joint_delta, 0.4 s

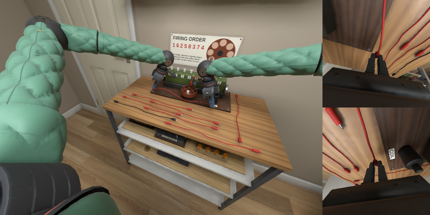R joints 109 19 -113 99 102 -94 -10, 742 -14 892, -4 -39 -92, 100 -10 0, 10. L joints 118 48 -124 105 91 -92 -33, 764 370 909, -4 38 -92, -99 -11 0, 9. Torso joints 535. Base. Camera 142 39 1305, 70 32 -64, 41 -91 0

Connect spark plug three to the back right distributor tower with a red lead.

R479562557507507599520490 L481524570434595565478491
